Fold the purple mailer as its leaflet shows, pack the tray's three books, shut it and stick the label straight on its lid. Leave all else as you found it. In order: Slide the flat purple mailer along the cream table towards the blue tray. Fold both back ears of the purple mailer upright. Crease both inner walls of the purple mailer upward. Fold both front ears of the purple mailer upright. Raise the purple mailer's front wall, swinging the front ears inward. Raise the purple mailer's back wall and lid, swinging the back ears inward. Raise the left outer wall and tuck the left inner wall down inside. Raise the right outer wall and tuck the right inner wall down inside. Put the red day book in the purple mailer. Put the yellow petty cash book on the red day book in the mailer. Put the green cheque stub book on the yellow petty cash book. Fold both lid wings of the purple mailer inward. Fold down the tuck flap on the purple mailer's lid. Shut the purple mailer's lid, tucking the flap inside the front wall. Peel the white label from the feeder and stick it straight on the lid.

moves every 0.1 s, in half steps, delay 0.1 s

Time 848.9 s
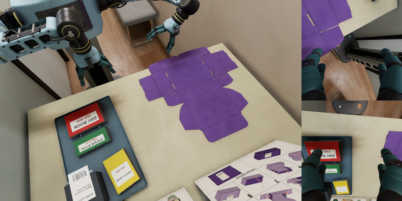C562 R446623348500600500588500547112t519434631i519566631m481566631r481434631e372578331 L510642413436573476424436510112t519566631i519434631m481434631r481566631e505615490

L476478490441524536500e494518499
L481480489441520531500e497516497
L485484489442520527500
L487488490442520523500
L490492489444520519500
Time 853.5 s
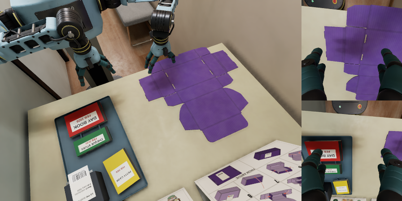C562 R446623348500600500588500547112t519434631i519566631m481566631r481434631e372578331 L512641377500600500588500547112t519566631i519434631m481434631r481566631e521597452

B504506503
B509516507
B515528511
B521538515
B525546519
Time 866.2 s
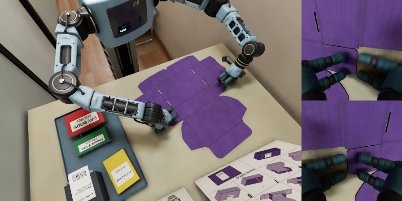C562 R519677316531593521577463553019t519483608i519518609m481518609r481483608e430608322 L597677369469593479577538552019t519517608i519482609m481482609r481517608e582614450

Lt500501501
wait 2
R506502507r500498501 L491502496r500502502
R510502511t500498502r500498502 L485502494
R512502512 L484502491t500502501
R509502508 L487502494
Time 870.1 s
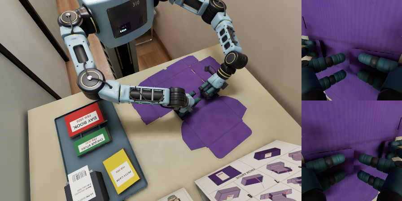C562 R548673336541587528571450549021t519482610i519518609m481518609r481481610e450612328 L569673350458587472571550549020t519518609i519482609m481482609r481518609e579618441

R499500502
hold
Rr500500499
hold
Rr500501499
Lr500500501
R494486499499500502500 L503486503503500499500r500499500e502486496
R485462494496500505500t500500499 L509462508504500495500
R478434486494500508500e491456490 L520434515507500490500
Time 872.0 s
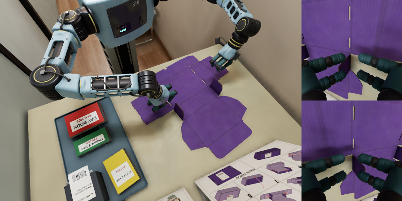C562 R514656333532593520576462553020t519482608i519518609m481518609r481482609e420599321 L584656380469593479576537553020t519518609i519482609m481482609r481518610e585606467

R389560480 L555558595
R395564481 L551560589
R409566485 L544564580
R433562489 L532562557
R463554495 L517556531
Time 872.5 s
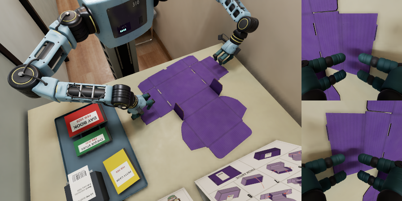C562 R491669329532593521576462552020t519482608i519518609m481518609r481482609e399603325 L596669401468593479576538552020t519518609i519482609m481482609r481518610e582607481

R486540498 L505538513
L501520503
L497506501
Rt500500501r500499501 Lr500501500
Rt500499502
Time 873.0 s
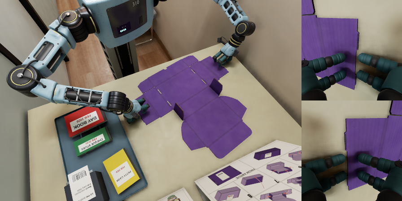C562 R486677328531593521576463553020t519482608i519518609m481518609r481483608e396605327 L598677405469593479576537553020t519518609i519482609m481482609r481517609e581608482

Rr500498502
R503502503 L493500497r500502501
R511502509t500498502 L484500491
R514502513r500498502e516498494 L481500488
R515502511t500498502e516496494 L483500488
R509500508r500498502 L489500491
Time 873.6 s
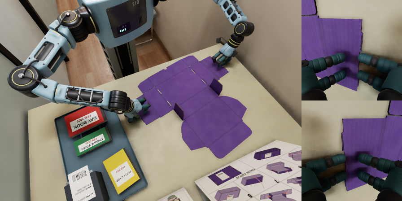C562 R488677329531593521577463553020t519483608i519518609m481518609r481483608e397605326 L597677404469593480576537553020t519518609i519482609m481482609r481518609e581609482

Rt500499502 L491500492
R507496505 L492494494
R507486505 L492484494
R508474508t500502501r500502501 L490472493
R508464508 L488462493t500496499r500497500
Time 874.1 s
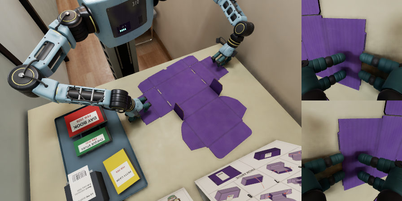C562 R488675329530593521577463553023t519479611i519518609m481518609r481479610e398605326 L596675403469593480576537553023t519521610i519482609m481482609r481521610e581608482

R510456511t500504498r500504499 L484456491
R515456515t500506497r500505498 L480456487t500494498r500495499
R521458518r500506497 L476458485
R526462520t500507497r500507497 L471464481t500494497r500494498
R529468523t500507497r500507497 L468468478t500494497
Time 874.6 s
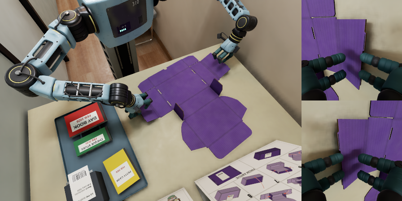C562 R490667331530593520577463553023t519479611i519518609m481518609r481479611e398602326 L594667402469593480577537553022t519520610i519482609m481482609r481520610e581606483

R533474525 L466474477t500494498
R528484521 L471482481r500497500
R520492515 L481492488
Rt500500501 Lt500500501r500501502
R504502506t500499502r500499502 Lt500501502
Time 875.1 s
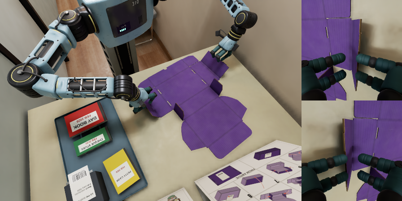C562 R495661334530593521577463553016t519486607i519518609m481518609r481486607e403601324 L589661398469593480576537553016t519514607i519482609m481482609r481514607e582606482

Rt500498502r500498502 Lt500502502r500503503
Rt500497503r500497503 Lt500503502r500504503
Rt500496503r500496503 Lt500503502r500504503
Rt500496503r500496503 L494504498t500503502r500504503
Rt500496503r500496503 Lt500503502r500504503
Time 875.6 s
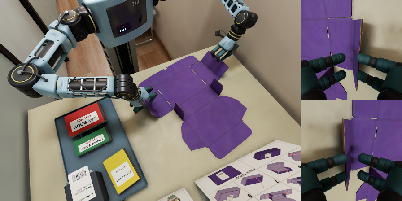C562 R495660334531593521576463553017t519485607i519518609m481518609r481485607e403601324 L589660398469593480576537553018t519516608i519482609m481482609r481516608e582606482

Rt500496503r500496503 Lt500503502
Rr500497503 Lt500502502r500503503
Rr500498503
Rt500498503 Lt500501502
hold
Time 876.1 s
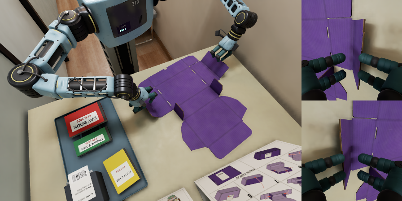C562 R495660334531593521577463553021t519481609i519518609m481518609r481481609e403601324 L589660398469593480576537553021t519519609i519482609m481482609r481519609e582605482

R501508503t500499502 L496508498
R491518496r500500502 L507516505t500500501r500501502
R481528489t500500501 L517526512r500500502
R476536485r500501502 L523536517
R474536484t500501501 L523536518t500499501
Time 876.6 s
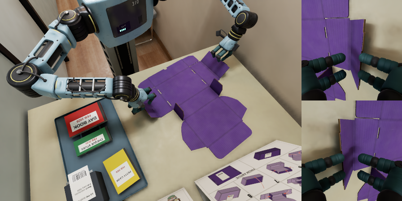C562 R493662333530593520577463553022t519480610i519518609m481518609r481480610e401601325 L591662399469593480577537553021t519519610i519482609m481482609r481519609e582606482

R470518485 L523518523
R466494494r500502500 L517494527r500499501
R471464527t500501499r500502499 L485464535t500499499r500499499
R479450563r500501498 L445448542r500499498
R485456596e489484504 L414454548r500499498
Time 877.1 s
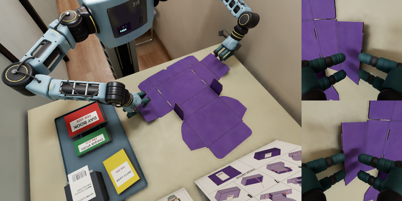C562 R487664331531593521576463553021t519481611i519518609m481518609r481481611e394602327 L595664404469593480576538553020t519518610i519482609m481482609r481519611e581605486

R487472610t500500499e497486501 L398468550
R492484614502500501500 L392482549
R500496607 L393496545
R508530588 L410530531
R511566566 L431566514
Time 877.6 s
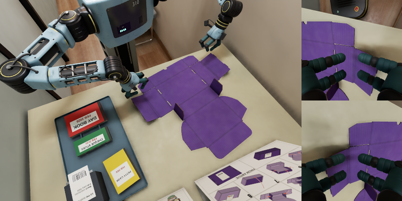C562 R486657354531593520577463552020t519482609i519518609m481518609r481482609e394599327 L574657415470593479577537553020t519518610i519482609m481482609r481518609e573598500

R507588540 L458586501
R501586522 L477586497
R497570512 L490568498
R495550507 L496548500
L497526503
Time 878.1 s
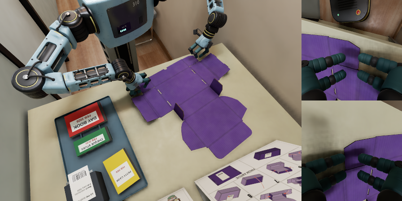C562 R487673363531593521577463552020t519482609i519518609m481518609r481482609e400606325 L565673416468593480576538553020t519518610i519482609m481482609r481518609e573599500

R497510501
L497502501
hold
Rr500499501
R499502502 L498500499t500501500
R506502507t500499501r500498501 L493500495
R511502509 L488500493
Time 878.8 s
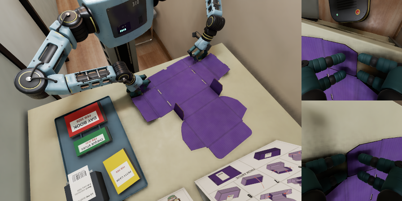C562 R487677363531593521577463552020t519482608i519518609m481518609r481483608e401608325 L565676417469593480576537553019t519518609i519482609m481482609r481518609e574600499

R513500510 L486500492
R509500508t500499502e519496495 L490500493r500501501
L491500496
R505498504 L491496496
R505486504r500501501 L493486497t500498500
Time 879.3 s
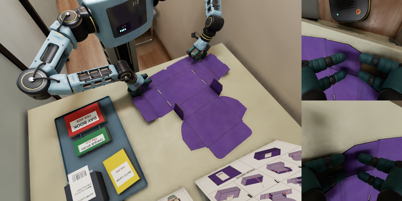C562 R489676365530593521577463552021t519481609i519518609m481518609r481480609e403607324 L563676415469593480576537553022t519520609i519482609m481482609r481520609e574601499

R507474505 L493472497r500497500
R508460508t500503500 L489458495t500496499
R510452511t500504499r500503499 L483452493t500495498r500496499
R516448513t500505498r500504499 L477452488r500495499
R523452518r500505498 L475454483r500495498
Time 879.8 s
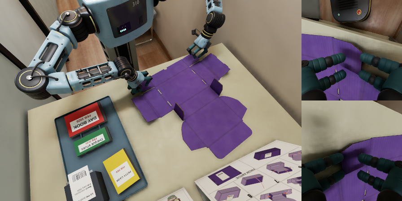C562 R490670365530593521577463552024t519479611i519518609m481518609r481479611e404605324 L562670415469593480576537553023t519521610i519482609m481482609r481521610e574599500

R530458522t500506497r500505498 L467458479t500495498r500495499
R535464526r500505498 L463464475r500496499
R538470527 L459470474t500497499
R541474531 L459476474r500499501
R543482532r500500502 L458482471t500500501
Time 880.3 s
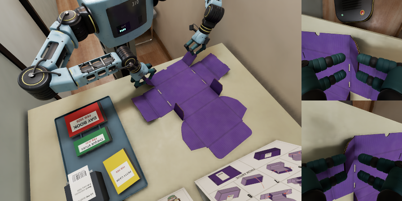C562 R495661369530593521577463552018t519484607i519518609m481518609r481485607e412602322 L556660411469593480577537553017t519515607i519482609m481482609r481515607e575600497

R543486532r500498502 L456486470t500501501r500502502
R543494532t500498502r500497503e564494499 L454492469t500502502r500502503e521510461
R543498532r500496503 L453498469t500503502r500503503
R543506532t500497502r500495503 L454506469r500504503
R541516531502500496500t500496503r500495503 L456514470497500503500t500503501
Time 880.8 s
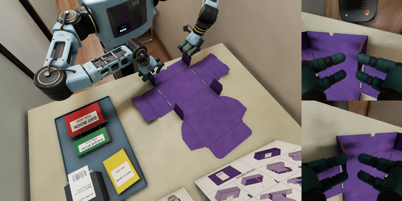C562 R505658376530593521577463552017t519485607i519518609m481518609r481486607e426601321 L547657404469593480576537553017t519516608i519482609m481482609r481515608e579603490

R536528528505500493500t500496503r500495503 L459528474495500507500r500504502
R531540524507500488500t500495503r500494504 L464540478493500512500t500503502r500505503
R523550518511500485500 L473550482489500515500t500504502
R518550514512500483500r500498500 L477550488489500515500t500501501r500504502
R510552511508500486500t500501499 L483550493491500511500t500500499
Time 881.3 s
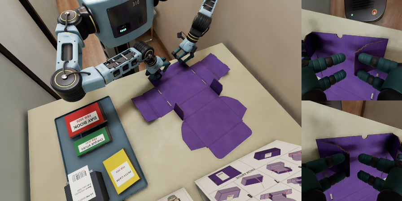C562 R514664381535590524575457551021t519481610i519518609m481518609r481481610e434606322 L539664398464590476574543551020t519519610i519482609m481482609r481519610e581607484

R508548508507500490500r500501499 L487548494494500508500t500499499
R503532503502500494500 L493532497r500501500
R501516503r500501500 L496516498
Rr500501500 Lr500500499
Lr500499499
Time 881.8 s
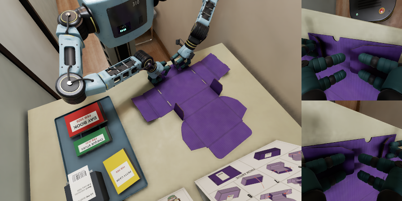C562 R516673383541587528572450549021t519482609i519518609m481518609r481481609e432612323 L537672397458587473571550549020t519518609i519482609m481482609r481520610e581610484

hold
hold
Lr500499500
R496492498t500493500i500507500m500507500r500493500 L499494502t500507501i500493501m500493500r500506500
R488470493498500504500t500485505i500512505m500512505r500488505 L504478506502500496500t500510503i500490503m500490502r500511503
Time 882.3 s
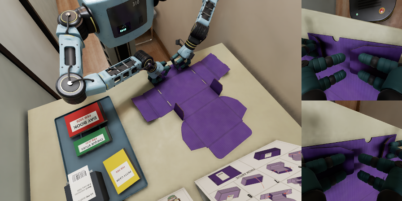C562 R516673383541587528572450549020t519482609i519518609m481518609r481482609e432612323 L536672397458587473571550549020t519518609i519482609m481482609r481519609e581610484

R480442487494500508500t500484506e493454491 L511460509502500494500r500513503
R469416480490500513500t500486505r500492504 L518440514506500492500m500494502r500507502
R468406473488500519500t500491503i500504502 L523428517507500488500t500502501r500502501
R493420456483500525500 L526422520511500485500m500499501r500502501
R524444439478500532500t500499499 L529426523512500481500r500501500
